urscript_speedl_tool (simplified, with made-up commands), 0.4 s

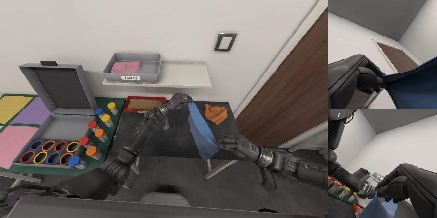R 202 433 176, -73 57 37, -51 -82 26, 0, tips 12 39 105, 19 44 106, 4 43 108, -11 38 102, -23 40 92. L 129 432 395, 94 17 30, -16 99 -5, 0, tips 11 -39 105, 17 -45 106, 3 -42 106, -10 -38 103, -23 -40 91. Base. Camera 709, 0 78 63, 100 0 0

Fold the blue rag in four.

right: speedl(in_tool([0.000, 0.000, 0.000, 0.00, 0.00, 0.00]), a=5)
right: rq_move(255)
right: set_thumb([0.000, 0.000, 0.000])
right: set_index([0.000, 0.000, 0.000])
right: set_middle([0.000, 0.000, 0.000])
right: set_ring([0.000, 0.000, 0.000])
right: set_little([0.000, 0.000, 0.000])
left: speedl(in_tool([0.000, 0.000, 0.000, 0.00, 0.00, 0.00]), a=5)
left: rq_move(255)
left: set_thumb([0.000, 0.000, 0.000])
left: set_index([0.000, 0.000, 0.000])
left: set_middle([0.000, 0.000, 0.000])
left: set_ring([0.000, 0.000, 0.000])
left: set_little([0.000, 0.000, 0.000])
set_base([0.000, 0.000, 0.000])
